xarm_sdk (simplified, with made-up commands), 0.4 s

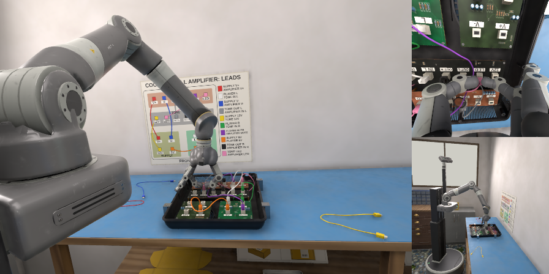R 617 45 56, -3 8 -100, -37 93 9, 4, tips 0 -16 158, 30 103 173, 0 12 161, -30 94 177. Base. Camera -128 -424 437, 85 50 -19, 49 -87 -8
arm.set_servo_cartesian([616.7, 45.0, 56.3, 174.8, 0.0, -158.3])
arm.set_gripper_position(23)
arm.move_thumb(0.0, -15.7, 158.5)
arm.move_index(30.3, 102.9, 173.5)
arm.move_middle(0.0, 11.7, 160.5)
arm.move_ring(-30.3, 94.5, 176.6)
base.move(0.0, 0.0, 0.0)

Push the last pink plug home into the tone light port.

arm.set_servo_cartesian([613.7, 47.8, 48.0, 174.4, -0.2, -159.3])
arm.set_gripper_position(1)
arm.move_thumb(0.0, 2.3, 147.4)
arm.move_index(30.3, 106.8, 171.0)
arm.move_middle(0.0, -15.2, 142.5)
arm.move_ring(-30.3, 95.5, 175.6)
